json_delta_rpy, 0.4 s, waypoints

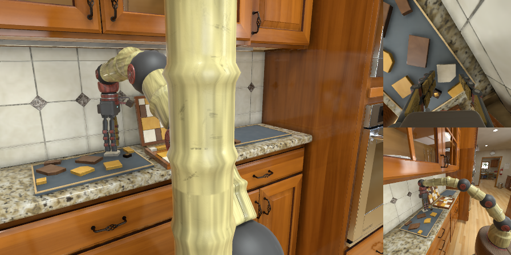R 744 -241 53, 0 0 -100, 62 -78 0, 64. Base. Camera -121 322 351, 61 -76 -23, -78 -63 -2

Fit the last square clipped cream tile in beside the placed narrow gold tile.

{"arm": {"position": {"x": 3.2, "y": 4.2, "z": -5.6}, "rotation": {"roll": 0.0, "pitch": 0.1, "yaw": -0.5}}, "base": {"forward": 0.1, "left": 0.1, "turn_left": 0.0}}
